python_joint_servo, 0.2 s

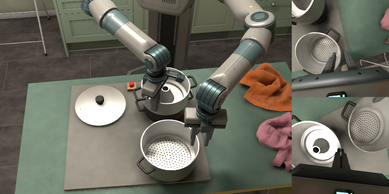R joints 102 -9 -105 56 -71 83 -18, 666 147 981, 0 0 -100, 99 -15 0, 2. L joints 103 32 -109 56 -74 86 -142, 772 342 994, 0 0 -100, -27 96 0, 36. Torso joints 676. Base. Camera 1427 356 2016, -60 -19 -78, -32 95 1
right.servo_j([1.785, -0.159, -1.826, 0.985, -1.234, 1.446, -0.321])
right.gripper.move(0.002)
left.servo_j([1.806, 0.553, -1.908, 0.984, -1.289, 1.506, -2.477])
left.gripper.move(0.036)
torso.move(0.676)
base.move(0.000, 0.000, 0.000)

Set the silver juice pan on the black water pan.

right.servo_j([1.782, -0.163, -1.826, 0.973, -1.229, 1.453, -0.328])
right.gripper.move(0.000)
left.servo_j([1.764, 0.558, -1.913, 0.998, -1.307, 1.463, -2.464])
